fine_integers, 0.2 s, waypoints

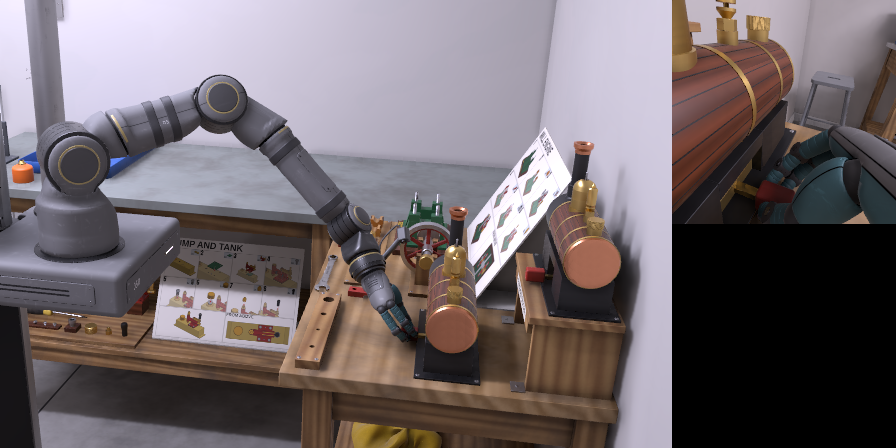R 634 19 21, 62 -1 -79, -2 -100 0, 13, tips 13 26 104, 21 51 105, 5 52 105. Base. Camera 654 -1158 636, -12 93 -34, 99 14 4
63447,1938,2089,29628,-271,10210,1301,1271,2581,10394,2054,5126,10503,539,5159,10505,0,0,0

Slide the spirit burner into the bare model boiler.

63993,1978,1964,29626,-245,10251,0,1403,4117,9911,1917,4423,10254,490,4379,10196,14,7,0
